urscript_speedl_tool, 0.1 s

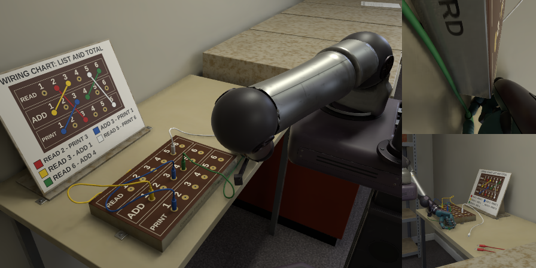R 156 609 871, 48 67 56, -75 -1 66, 0, tips 18 36 105, 19 59 107, 7 44 68, -9 41 60, -21 39 55. Base. Camera 612, 0 52 85, 100 0 0

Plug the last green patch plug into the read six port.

speedl(in_tool([-0.060, 0.002, -0.056, 0.00, 0.00, 0.00]), a=5)
rq_move(255)
set_thumb([0.000, 0.000, 0.000])
set_index([-0.001, 0.007, 0.013])
set_middle([0.000, 0.000, -0.010])
set_ring([0.000, 0.000, 0.000])
set_little([0.000, 0.000, 0.000])
set_base([0.000, 0.000, 0.00])
